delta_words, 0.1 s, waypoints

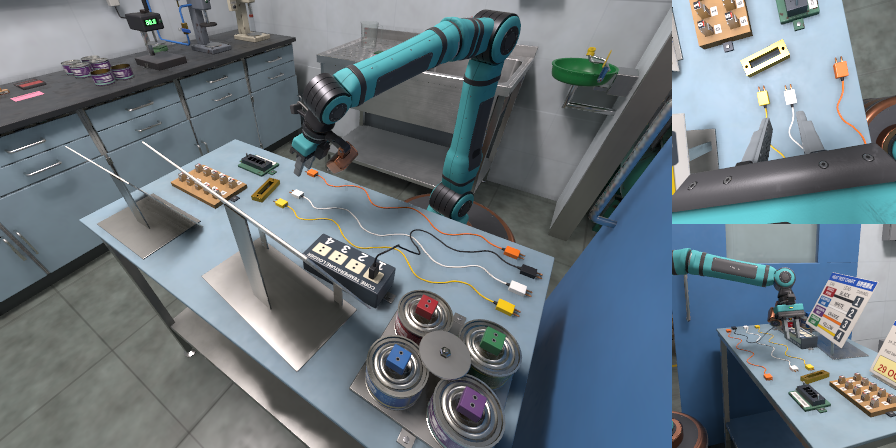R -99 458 739, -33 91 23, 57 0 82, 35. Base. Camera 584, -1 67 74, 100 2 0

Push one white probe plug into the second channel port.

R left 20 down 35 away 30 tipaway 2 tipleft 3 B500500500
